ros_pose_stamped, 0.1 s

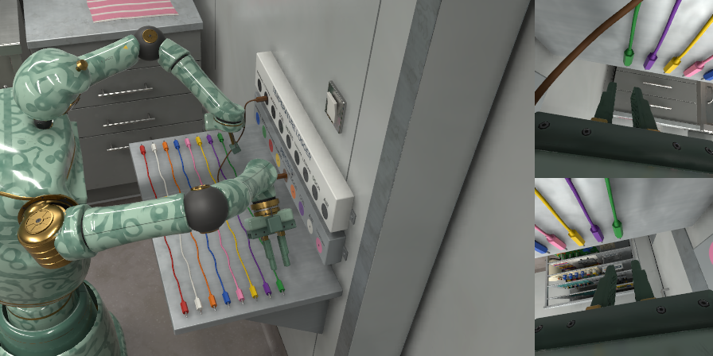R 586 -265 82, 7 -72 -69, 100 9 1, 22. L 579 295 68, 7 72 -69, -100 9 0, 22. Base. Camera 220 -1159 1269, 24 68 -69, 96 -29 5
right_pose: {position: {x: 0.5858, y: -0.2646, z: 0.0816}, orientation: {x: 0.623, y: 0.677, z: -0.260, w: 0.293}}
right_gripper: {position: 0.0225}
left_pose: {position: {x: 0.5787, y: 0.2954, z: 0.0678}, orientation: {x: -0.619, y: 0.679, z: 0.265, w: 0.292}}
left_gripper: {position: 0.0225}
base: {forward: 0.0000, left: 0.0000, turn_left: 0.000}

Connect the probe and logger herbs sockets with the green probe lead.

right_pose: {position: {x: 0.5885, y: -0.2694, z: 0.0519}, orientation: {x: 0.648, y: 0.654, z: -0.273, w: 0.279}}
left_pose: {position: {x: 0.5798, y: 0.2998, z: 0.0511}, orientation: {x: -0.648, y: 0.651, z: 0.278, w: 0.280}}
base: {forward: 0.0002, left: 0.0000, turn_left: 0.000}
